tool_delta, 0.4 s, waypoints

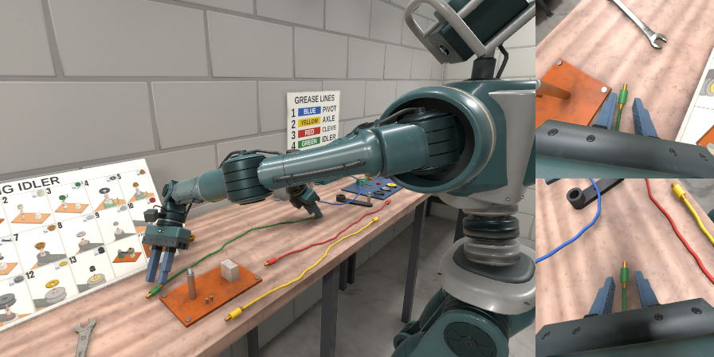R 156 423 969, 50 81 32, 55 0 -84, 34. L -274 420 599, -16 80 -58, -90 12 43, 27. Base. Camera 451, -1 29 96, 100 3 0

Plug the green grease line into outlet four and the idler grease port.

R498499517500500500500 L498500517500500500500 B500500500
